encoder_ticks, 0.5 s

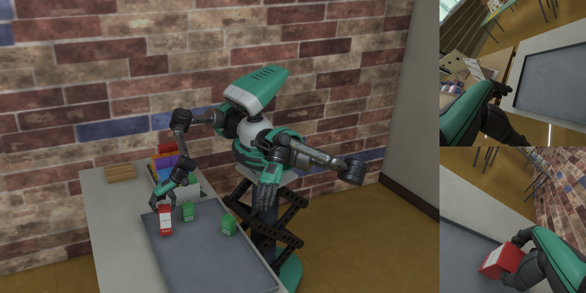R joints 113 0 -105 75 70 -83 98, 572 86 948, -1 0 -100, 94 -35 -1, 46, tips 15 16 124, 23 77 125, 6 77 125, -10 40 62, -21 39 56. L joints 108 118 -59 144 88 -95 53, 300 402 1085, -1 1 -100, -87 -50 0, 96, tips 15 12 123, 21 -106 124, 4 -106 125, -13 -107 122, -28 -104 102. Torso joints 216. Base. Camera 1098 1378 1914, -47 -76 -44, -85 53 0
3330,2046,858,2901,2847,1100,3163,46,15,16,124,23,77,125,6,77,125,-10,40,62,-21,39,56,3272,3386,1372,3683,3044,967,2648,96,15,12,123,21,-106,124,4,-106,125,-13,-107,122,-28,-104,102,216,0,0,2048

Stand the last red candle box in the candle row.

3432,2359,889,3217,2876,1185,2954,31,16,34,121,22,67,124,6,67,123,-10,40,58,-21,40,52,3274,3386,1374,3681,3047,965,2646,96,15,12,123,21,-106,124,4,-106,125,-13,-107,122,-28,-104,102,215,0,0,2048
